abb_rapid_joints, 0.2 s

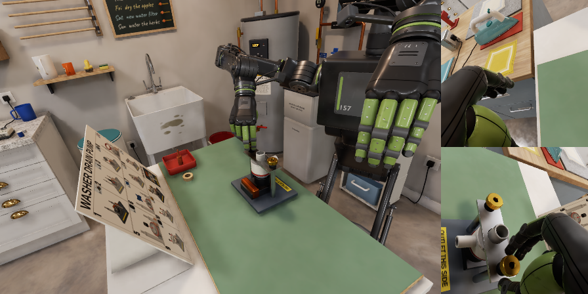R joints 137 68 -124 127 91 -55 30, 417 -220 159, 1 1 -100, 87 48 1, 29, tips 14 24 124, 24 67 125, 6 69 125, -10 42 58, -22 41 52. L joints 101 24 -59 90 65 -108 55, 526 94 304, 0 0 -100, -100 0 0, 96, tips 15 12 123, 21 -106 124, 4 -106 125, -13 -107 122, -28 -104 102. Torso joints 404. Base. Camera 911 131 496, -62 -61 -49, -64 76 -12
T_ROB_R: MoveAbsJ [137.0,68.2,-123.8,126.8,91.1,-55.4,30.2], vmax, fine, tool0;
T_ROB_R: g_MoveTo 29.4;
T_ROB_R: Set_thumb [14.3,23.7,124.2];
T_ROB_R: Set_index [23.8,67.2,125.0];
T_ROB_R: Set_middle [6.5,69.0,125.0];
T_ROB_R: Set_ring [-9.9,41.8,57.9];
T_ROB_R: Set_little [-22.2,40.9,52.1];
T_ROB_L: MoveAbsJ [101.0,23.7,-58.9,89.6,64.9,-108.1,55.3], vmax, fine, tool0;
T_ROB_L: g_MoveTo 96.0;
T_ROB_L: Set_thumb [15.0,12.0,123.1];
T_ROB_L: Set_index [21.1,-105.6,124.2];
T_ROB_L: Set_middle [4.0,-106.2,125.3];
T_ROB_L: Set_ring [-12.6,-106.9,121.5];
T_ROB_L: Set_little [-28.2,-104.4,102.2];
Set_torso [404.3];
Set_base [0.0,0.0,0.0];

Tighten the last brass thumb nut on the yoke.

T_ROB_R: MoveAbsJ [125.1,70.6,-112.4,119.3,107.2,-56.3,-4.3], vmax, fine, tool0;
T_ROB_R: g_MoveTo 29.8;
T_ROB_R: Set_thumb [14.5,23.7,124.2];
T_ROB_R: Set_index [23.8,68.2,125.0];
T_ROB_R: Set_middle [6.5,69.1,125.0];
T_ROB_R: Set_ring [-9.9,38.8,61.9];
T_ROB_R: Set_little [-21.2,38.9,58.2];
T_ROB_L: MoveAbsJ [100.9,23.7,-59.0,89.7,64.8,-108.1,55.3], vmax, fine, tool0;
Set_base [-0.1,0.1,0.0];
